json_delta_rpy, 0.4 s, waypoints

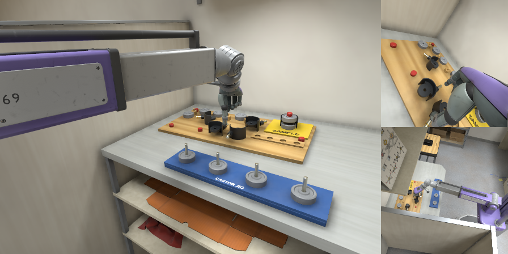R 835 -65 86, 0 0 -100, 92 40 -1, 42, tips 15 5 122, 15 89 122, 6 36 87, -9 32 78, -18 32 70. Base. Camera 167 -401 365, 74 55 -39, 57 -82 -7

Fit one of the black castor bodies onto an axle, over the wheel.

{"arm": {"position": {"x": 84.5, "y": 117.2, "z": -0.1}, "rotation": {"roll": 0.3, "pitch": -0.5, "yaw": 6.0}, "thumb": {"thumb_x": 0.0, "thumb_y": 0.1, "thumb_z": 0.0}, "index": {"index_x": -0.1, "index_y": 0.2, "index_z": 0.5}, "middle": {"middle_x": -0.4, "middle_y": -0.2, "middle_z": -0.4}, "ring": {"ring_x": -0.4, "ring_y": -0.6, "ring_z": -1.3}, "little": {"little_x": 0.4, "little_y": 0.3, "little_z": 0.6}}}
